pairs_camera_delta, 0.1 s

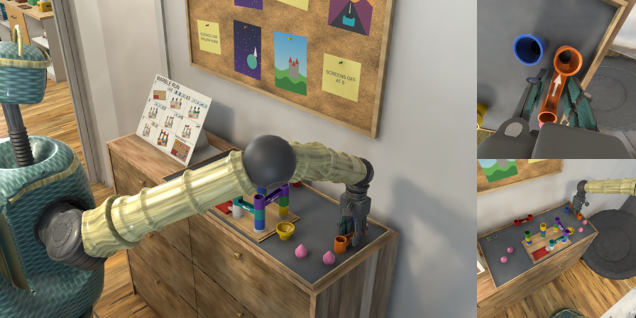R 359 240 1547, 2 87 49, 67 35 -66, 42. Base. Camera 1026, -3 -87 -49

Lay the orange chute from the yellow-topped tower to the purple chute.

position x=+0 y=+7 z=+3 rotation rx=+0.0 ry=+0.0 rz=+0.1 grip=-40 | base forward=+0 left=+0 turn_left=+0.0
